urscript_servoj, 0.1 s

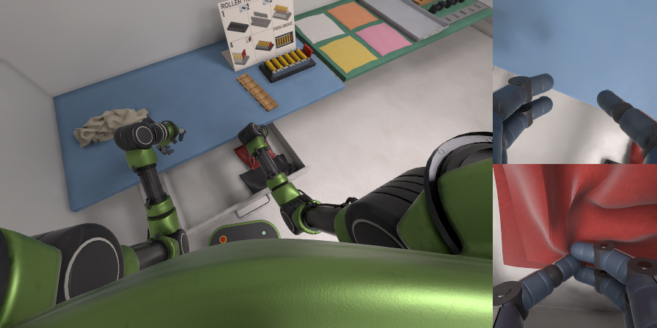R joints -19 7 89 -40 -75 -95, 573 -125 718, 23 8 -97, -52 85 -5, 0, tips 0 -4 141, 12 5 144, -12 5 144. L joints 6 0 129 29 -90 129, 507 220 902, 24 9 -97, 63 -77 9, 39, tips 0 29 146, 12 -27 147, -12 -27 147. Torso joints 561. Base. Head -9 66. Camera 92 -8 1544, 40 -6 -91, -15 -99 0
servoj([-0.3291, 0.1169, 1.5546, -0.7028, -1.3109, -1.6508]) # right
rq_move(255) # right
set_thumb([0.000, -0.004, 0.141]) # right
set_index([0.012, 0.005, 0.144]) # right
set_middle([-0.012, 0.005, 0.144]) # right
servoj([0.1009, -0.0028, 2.2476, 0.5048, -1.5714, 2.2539]) # left
rq_move(176) # left
set_thumb([0.000, 0.029, 0.146]) # left
set_index([0.012, -0.027, 0.147]) # left
set_middle([-0.012, -0.027, 0.147]) # left
set_torso([0.561])
set_base([0.000, 0.000, 0.0000])
set_head([-0.1493, 1.1488])

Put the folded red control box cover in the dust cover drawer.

servoj([-0.3158, 0.1333, 1.5372, -0.6727, -1.3339, -1.6541]) # right
set_thumb([0.000, 0.013, 0.132]) # right
set_index([0.012, -0.009, 0.137]) # right
set_middle([-0.012, -0.009, 0.137]) # right
rq_move(174) # left
set_middle([-0.012, -0.028, 0.147]) # left
